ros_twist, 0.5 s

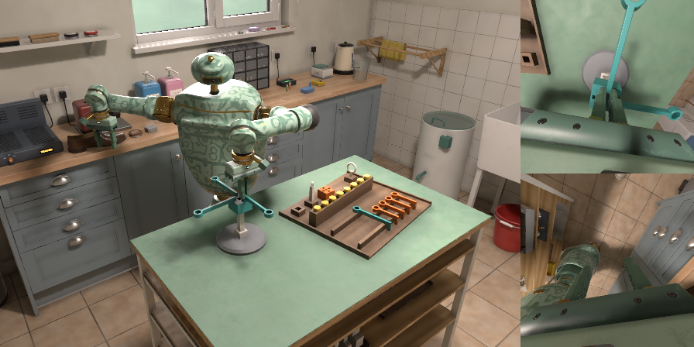R 336 -392 185, -2 0 -100, 1 -100 0, 60. L 566 293 198, 0 -1 -100, 82 -58 0, 7. Base. Camera 1688 721 904, -84 -28 -47, -31 95 -1

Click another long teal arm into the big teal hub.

right_twist: {linear: {x: 0.000, y: 0.000, z: 0.000}, angular: {x: 0.00, y: 0.00, z: 0.00}}
right_gripper: {position: 0.060}
left_twist: {linear: {x: 0.001, y: -0.001, z: -0.010}, angular: {x: 0.00, y: 0.00, z: 0.00}}
left_gripper: {position: 0.000}
cmd_vel: {linear: {x: 0.000, y: 0.000}, angular: {z: 0.000}}
